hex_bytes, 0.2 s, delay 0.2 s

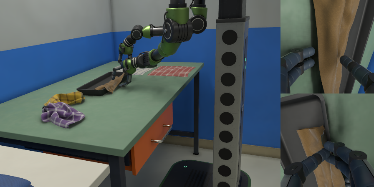R -112 320 1669, -12 99 5, 92 13 -38, 0, tips 0 -4 145, 12 3 148, -12 2 146. L -148 367 1516, -62 76 22, -72 -65 24, 44, tips 0 31 146, 12 -30 146, -12 -30 147. Base. Camera 1204, -1 28 96, 100 5 0

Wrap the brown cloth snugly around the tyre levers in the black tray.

800800800800800800FF5800800800800800800800800800837816819800800800A83800800800800800800800800800800800800
